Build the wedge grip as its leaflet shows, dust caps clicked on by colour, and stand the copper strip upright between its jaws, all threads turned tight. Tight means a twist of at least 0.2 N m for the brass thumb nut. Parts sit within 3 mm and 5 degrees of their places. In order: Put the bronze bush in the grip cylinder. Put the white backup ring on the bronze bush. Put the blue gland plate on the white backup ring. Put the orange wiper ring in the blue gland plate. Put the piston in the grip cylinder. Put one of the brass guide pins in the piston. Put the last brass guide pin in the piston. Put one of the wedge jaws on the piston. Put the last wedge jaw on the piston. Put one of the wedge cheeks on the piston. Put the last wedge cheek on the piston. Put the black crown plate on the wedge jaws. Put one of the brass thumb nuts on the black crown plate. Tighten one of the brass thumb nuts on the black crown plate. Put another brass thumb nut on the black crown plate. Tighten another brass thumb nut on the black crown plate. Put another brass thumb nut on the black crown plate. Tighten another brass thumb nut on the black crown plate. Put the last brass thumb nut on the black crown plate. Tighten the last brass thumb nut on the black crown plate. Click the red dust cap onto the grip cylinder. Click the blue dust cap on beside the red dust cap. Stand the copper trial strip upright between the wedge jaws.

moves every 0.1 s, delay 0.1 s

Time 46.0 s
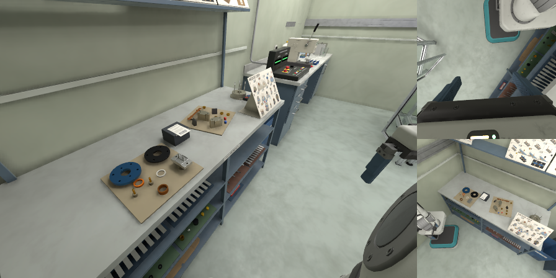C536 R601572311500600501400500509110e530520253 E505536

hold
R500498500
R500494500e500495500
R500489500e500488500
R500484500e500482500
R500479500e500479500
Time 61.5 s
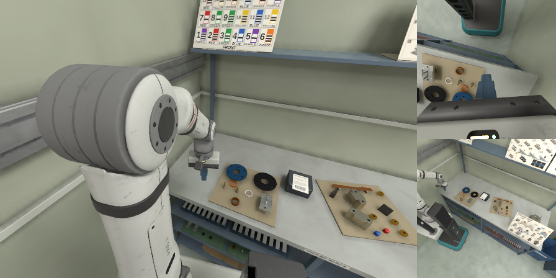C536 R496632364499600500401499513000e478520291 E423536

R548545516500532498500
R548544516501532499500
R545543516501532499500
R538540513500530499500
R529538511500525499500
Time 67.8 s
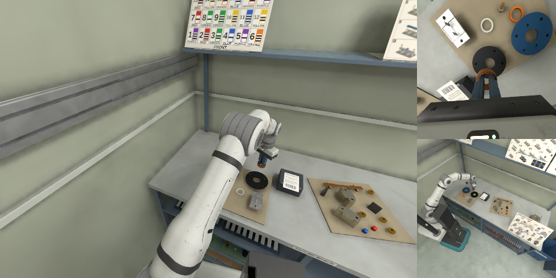C536 R569654408500600500441500581009e520558339 E423536

B496500496
hold
B498500496
B495500496
B490501496
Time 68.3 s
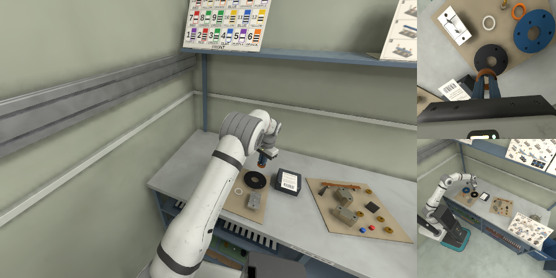C536 R569654408500600500441500581009e520558339 E423536

B485501495
B480501495
B475501495
B470501495
B466501495
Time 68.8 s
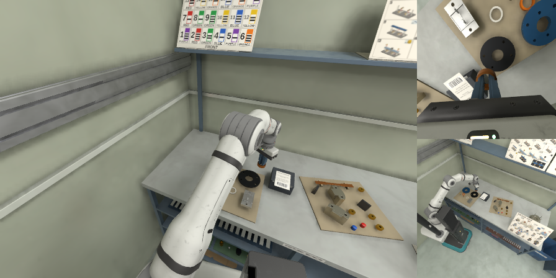C536 R569654408500600500441500581009e520558339 E423536

B463502496
B459502496
B456502498
B453502499
B452502499
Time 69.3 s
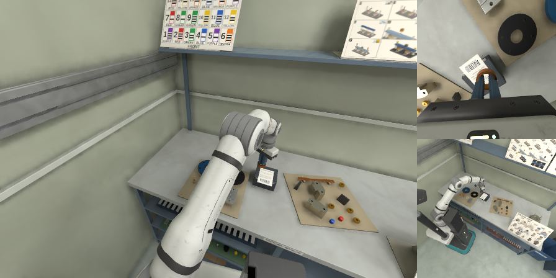C536 R569654408500600500441500581009e520558339 E423536

B451502500
B450502500
B450502500
B450503501
B452503502
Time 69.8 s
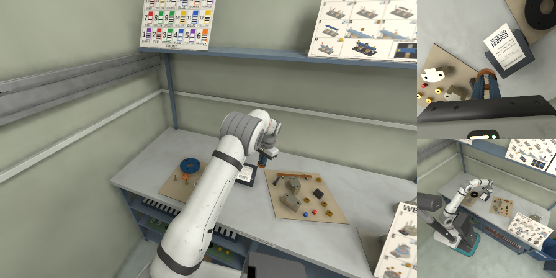C536 R569654408500600500441500581009e519558339 E423536

B454503504
B456503505
B458503506
B462503507
B466503507
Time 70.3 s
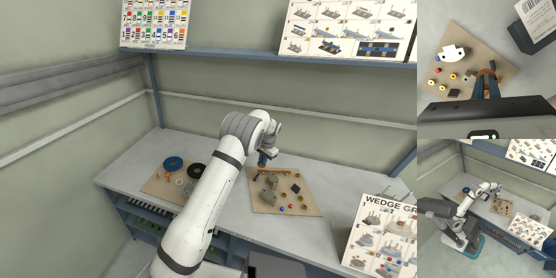C536 R569654408500600500441500581009e519558339 E423536

B470503508
B475503508
B480503509
B484503509
B489503508
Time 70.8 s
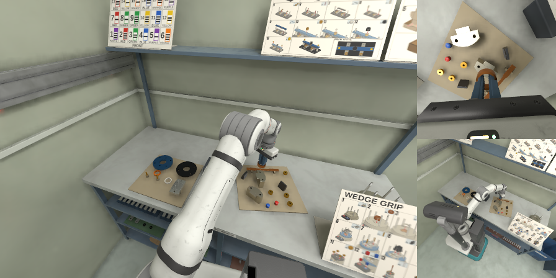C536 R569654408500600500441500581009e519558339 E423536

hold
B497503508
B495502505
B491502504
B486502502
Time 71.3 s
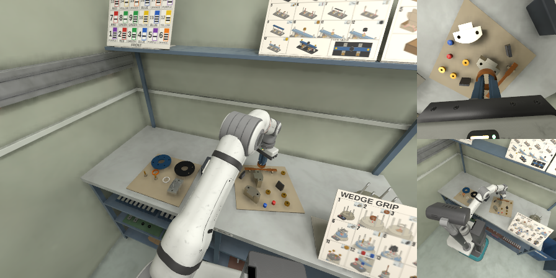C536 R569654408500600500441500581009e520558339 E423536

B481502500
B477502498
B473502498
B469502498
B465502499
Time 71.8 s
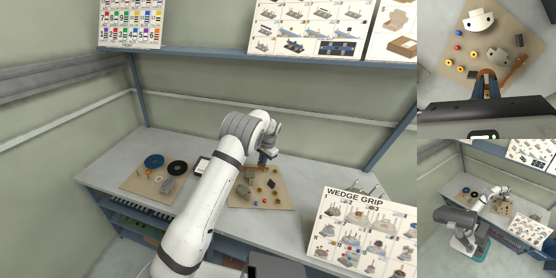C536 R569654408500600500441500581009e520558339 E423536

B462502498
B459502498
B456503498
B453503497
B452503497
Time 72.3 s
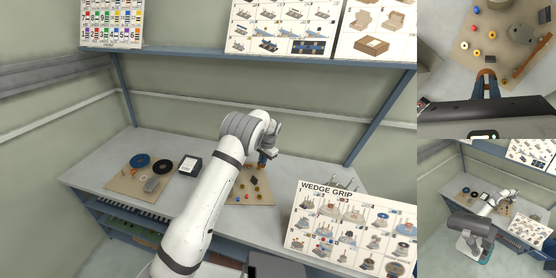C536 R569654408500600500441500581009e520558339 E423536

B451503498
B450503498
B449503498
B449503498
B450503498
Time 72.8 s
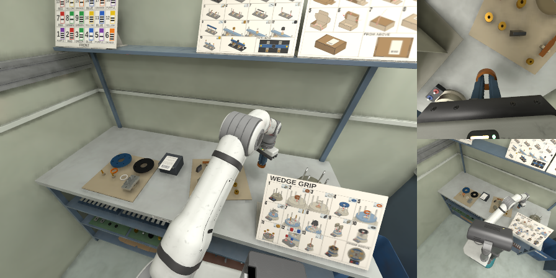C536 R569654408500600500441500581009e520558339 E423536

B452503498
B453503499
B455503499
B458503500
B461504501
